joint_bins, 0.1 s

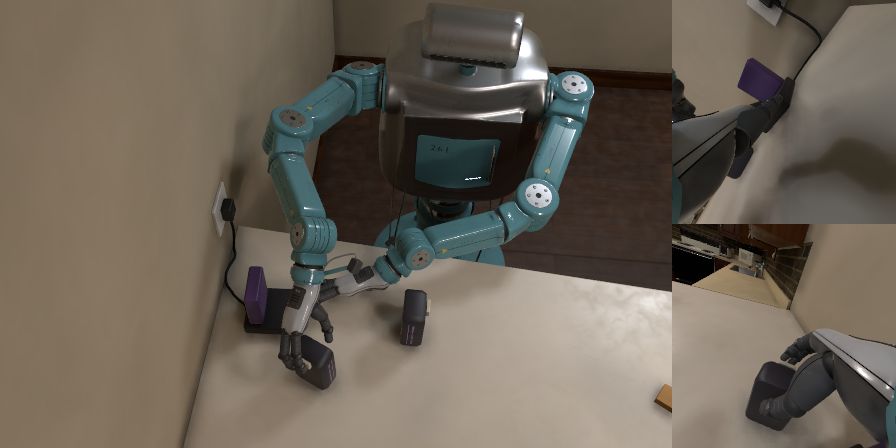R joints 124 30 -112 59 81 -51 74, 770 -260 1066, 31 29 -90, 84 -52 12, 67, tips 15 7 124, 21 89 126, 4 89 125. L joints 92 -11 -84 56 62 -31 5, 609 -235 930, 35 -27 -90, -33 86 -39, 30, tips 56 -104 75, 27 -145 95, 5 -153 102. Torso joints 216. Camera 1391 -99 2321, -59 -10 -80, -12 99 -3

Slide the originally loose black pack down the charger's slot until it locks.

130 130 130 128 131 126 122 213 128 125 128 128 131 128 128 132 128 128 128 128 128 128 128 128 41 128 128 128 128 128 128 128 128 128 128
